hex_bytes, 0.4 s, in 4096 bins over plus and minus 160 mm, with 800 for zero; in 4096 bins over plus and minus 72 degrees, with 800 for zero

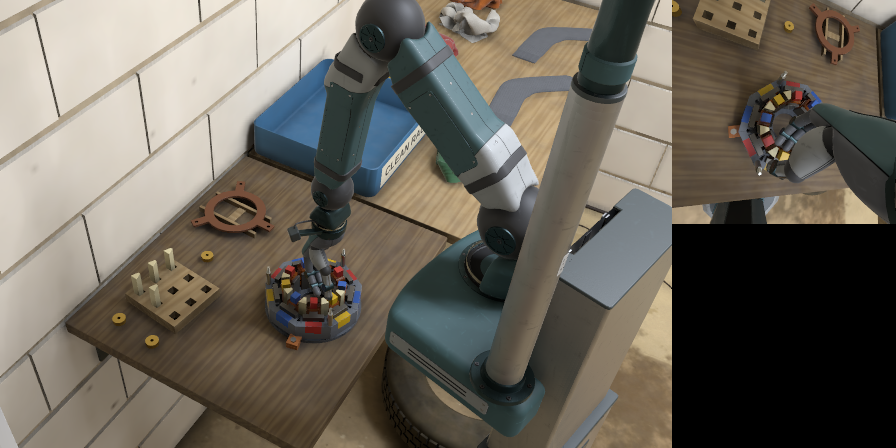R 31 1113 994, 23 81 -53, -34 58 74, 25, tips 15 27 124, 23 65 124, 6 68 125. Base. Camera 1214, 3 68 73, 100 -5 0

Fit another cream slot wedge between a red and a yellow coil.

7FD82A7CB7FF80880BBB78008008007FE7D5801800800800800800800
